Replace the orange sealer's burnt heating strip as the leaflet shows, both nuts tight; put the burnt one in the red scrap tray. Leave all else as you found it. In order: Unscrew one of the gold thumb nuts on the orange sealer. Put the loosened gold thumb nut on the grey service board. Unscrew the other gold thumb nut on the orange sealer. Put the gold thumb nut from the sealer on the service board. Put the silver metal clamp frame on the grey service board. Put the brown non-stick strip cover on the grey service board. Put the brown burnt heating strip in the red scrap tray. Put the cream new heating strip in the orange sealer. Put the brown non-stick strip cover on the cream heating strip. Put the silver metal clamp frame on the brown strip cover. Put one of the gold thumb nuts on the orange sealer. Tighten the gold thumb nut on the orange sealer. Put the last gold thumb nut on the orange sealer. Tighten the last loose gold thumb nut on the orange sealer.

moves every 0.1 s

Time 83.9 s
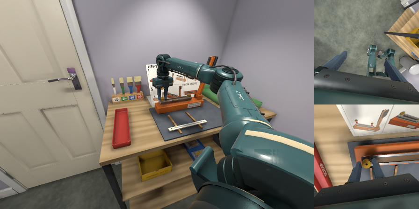C530 R506572394500600500589500545031e560528343 L402543232500600499574500567110e403498158 E458529

R500500499500525500500e501497499
R501500500500547500500
R500500500500557500500
R500501500500560500500
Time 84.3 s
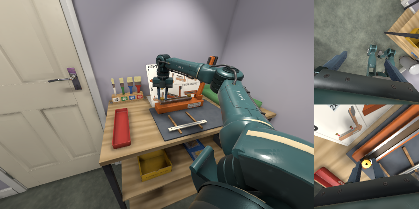C530 R506572394500600500597500478031e561528342 L402544232500600499574500567110e402498158 E458529

R500500500500560500500e500496499
R500500500500560500500
R500500500500560501500
R500500500500560501500
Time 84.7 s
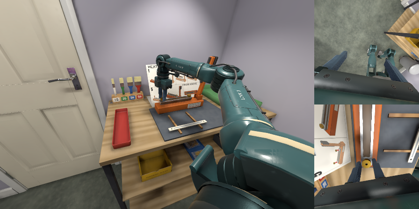C530 R506572394500600500544500410031e561527342 L402544232500600499574500567110e402498158 E458529

R500500500500561500500e500497499
R500500500500560500500
R500500500500561500500
R500500500500560500500
